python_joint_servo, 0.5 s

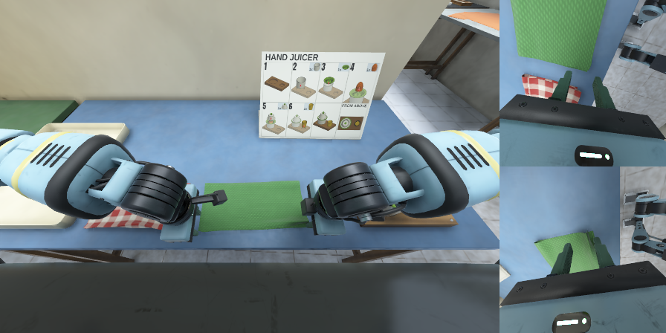R joints 121 43 -110 141 -112 79 11, 347 -161 56, 17 0 -99, -99 1 -17, 40. L joints 116 40 -104 141 72 -83 13, 326 143 58, 10 1 -100, -100 -2 -10, 41. Torso joints 400. Base. Head 0 54. Camera 189 0 495, 59 0 -81, 0 -100 0
right.servo_j([2.104, 0.758, -1.916, 2.456, -1.953, 1.371, 0.188])
right.gripper.move(0.040)
left.servo_j([2.029, 0.699, -1.821, 2.453, 1.264, -1.443, 0.232])
left.gripper.move(0.041)
torso.move(0.400)
base.move(0.000, 0.000, 0.000)
head.move(0.001, 0.942)

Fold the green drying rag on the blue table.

right.servo_j([2.148, 0.693, -1.852, 2.396, -1.698, 1.377, -0.035])
left.servo_j([2.068, 0.635, -1.757, 2.356, 1.457, -1.429, -0.076])
head.move(-0.001, 0.941)
